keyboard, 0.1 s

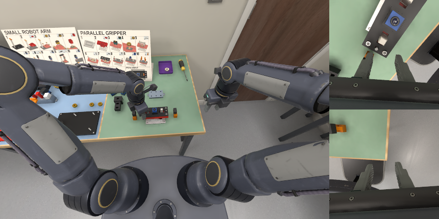R 212 504 319, -4 100 3, 98 3 20, 42. L -117 582 337, 0 100 1, 51 0 -86, 42. Base. Head -4 58. Camera 671, 0 85 53, 100 0 0

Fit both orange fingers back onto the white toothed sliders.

R> a9 f5 w6 i2 q8 j2 L> a5 r8 w1 e2 l1
